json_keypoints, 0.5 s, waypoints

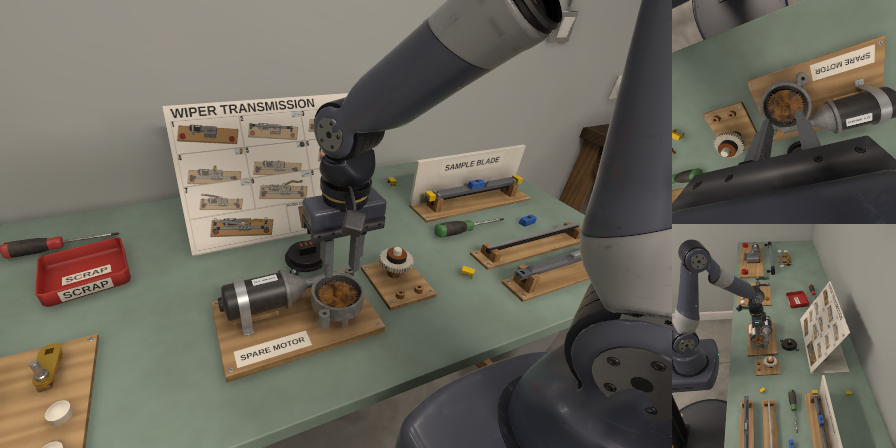R 381 149 977, 0 0 -100, 2 100 0, 34. Base. Camera -22 348 1359, 75 -35 -56, -40 -92 4
{"arm": {"points": [380.6, 149.2, 1096.8, 380.6, 121.9, 976.9, 381.6, 175.6, 976.7]}, "base": [0.0, 0.0, 0.000]}

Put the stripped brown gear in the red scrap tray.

{"arm": {"points": [380.3, 150.6, 1096.9, 380.1, 124.0, 976.8, 381.1, 177.7, 976.9]}}
